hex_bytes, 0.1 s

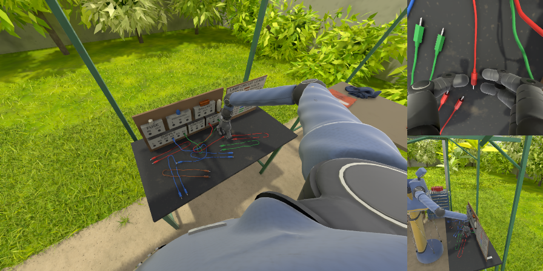R 168 886 766, -1 100 0, -53 0 85, 24, tips 0 -24 159, 15 23 160, -15 23 161. Base. Head -23 49. Camera 908, 0 76 65, 100 0 0

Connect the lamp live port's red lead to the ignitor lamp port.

80B800820800800800D76800800800800800800800800800800800800800800
